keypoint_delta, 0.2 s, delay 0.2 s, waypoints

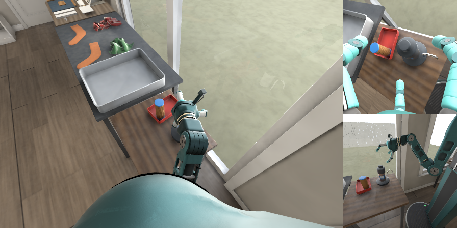R 62 545 406, 12 72 69, 38 61 -70, 122, tips 0 -69 152, 60 35 153, -60 34 153. Base. Head -14 55. Camera 875, 0 82 57, 100 0 0

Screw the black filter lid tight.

done
